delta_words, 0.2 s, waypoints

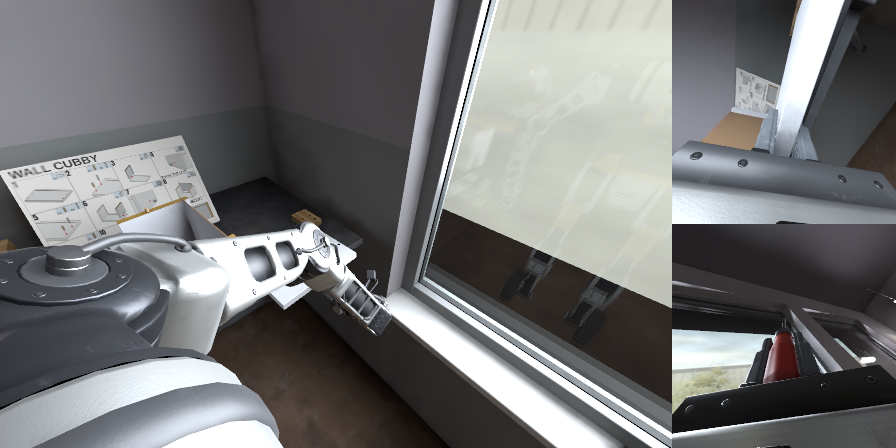R 364 182 -117, 36 -90 -24, 12 30 -95, 27. L -60 528 523, -71 0 70, 0 100 0, 18. Base. Head 46 35. Camera 1337, 0 58 82, 100 0 0

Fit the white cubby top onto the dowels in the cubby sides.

R right 1 close 10 L up 15 tipaway 0 close 18 B500500500 E496501
